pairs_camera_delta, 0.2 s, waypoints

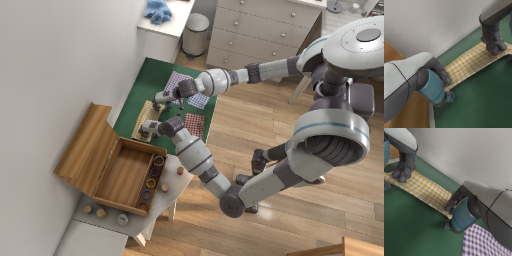R -175 -110 1543, -15 48 86, -96 -27 -2, 24, tips 21 36 153, 30 80 154, 5 79 154. L -225 37 1456, -16 46 88, 94 35 -1, 24, tips 21 -35 153, 30 -79 154, 6 -79 154. Base. Camera 1328, 9 -48 -87

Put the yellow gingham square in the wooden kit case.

R: position x=-2 y=+0 z=+2 rotation rx=+0.1 ry=-0.2 rz=+0.1 grip=-11 thumb thumb_x=+1 thumb_y=+6 thumb_z=+0 index index_x=+0 index_y=-4 index_z=+1 middle middle_x=+0 middle_y=-8 middle_z=+0 | L: position x=-1 y=+0 z=+2 rotation rx=+0.0 ry=-0.2 rz=+0.1 grip=-10 thumb thumb_x=+0 thumb_y=-5 thumb_z=+0 index index_x=+0 index_y=+6 index_z=+0 middle middle_x=+0 middle_y=+6 middle_z=+0 | base forward=+0 left=+1 turn_left=+0.0
